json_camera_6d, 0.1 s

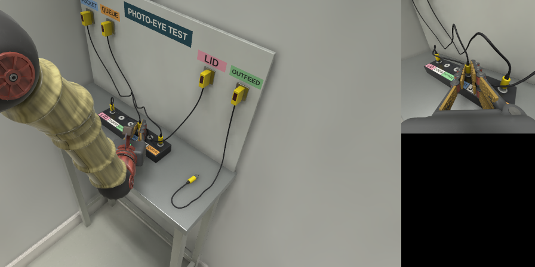R -204 -20 870, 0 -49 87, 99 12 6, 14. Camera 663, 13 -72 -68
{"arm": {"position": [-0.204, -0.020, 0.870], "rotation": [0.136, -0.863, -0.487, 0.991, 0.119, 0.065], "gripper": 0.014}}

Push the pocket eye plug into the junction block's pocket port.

{"arm": {"position": [-0.203, -0.022, 0.869], "rotation": [0.134, -0.858, -0.497, 0.991, 0.118, 0.064], "gripper": 0.025}}
